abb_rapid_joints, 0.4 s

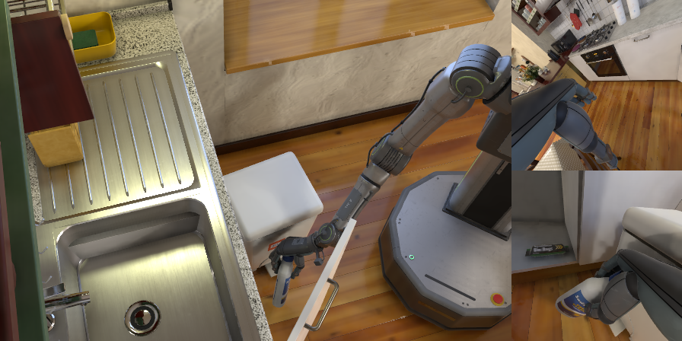R joints 1 14 49 -43 -33 127, 462 -534 281, 40 4 -92, 12 -99 1, 39, tips 18 22 148, 24 79 149, 4 80 148, -14 77 145, -33 98 130. L joints 22 136 124 119 -54 37, 444 406 1194, 0 0 -100, -100 0 0, 114, tips 18 13 147, 25 -124 148, 5 -124 149, -15 -125 145, -33 -123 122. Torso joints 592. Camera 1197 -323 2241, -46 -22 -86, -48 88 4
T_ROB_R: MoveAbsJ [1.5,14.5,49.2,-42.6,-33.3,126.9], vmax, fine, tool0;
T_ROB_R: g_MoveTo 39.4;
T_ROB_R: Set_thumb [17.9,22.0,148.0];
T_ROB_R: Set_index [24.3,78.7,149.3];
T_ROB_R: Set_middle [4.3,79.6,148.4];
T_ROB_R: Set_ring [-14.3,77.4,144.5];
T_ROB_R: Set_little [-33.0,98.4,130.2];
T_ROB_L: MoveAbsJ [21.9,135.7,123.8,118.8,-53.8,37.1], vmax, fine, tool0;
T_ROB_L: g_MoveTo 114.2;
T_ROB_L: Set_thumb [17.9,12.6,147.0];
T_ROB_L: Set_index [25.1,-124.1,148.4];
T_ROB_L: Set_middle [4.8,-124.5,149.1];
T_ROB_L: Set_ring [-14.9,-125.3,144.7];
T_ROB_L: Set_little [-33.4,-122.9,122.4];
Set_torso [592.1];

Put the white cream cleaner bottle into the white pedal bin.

T_ROB_R: MoveAbsJ [-2.1,15.5,52.6,-45.1,-29.4,130.6], vmax, fine, tool0;
T_ROB_R: g_MoveTo 24.5;
T_ROB_R: Set_thumb [19.5,52.8,140.0];
T_ROB_R: Set_index [24.4,63.3,144.2];
T_ROB_R: Set_middle [5.2,70.8,145.1];
T_ROB_R: Set_ring [-14.7,72.9,143.3];
T_ROB_L: MoveAbsJ [22.1,135.4,123.9,118.6,-54.1,37.2], vmax, fine, tool0;
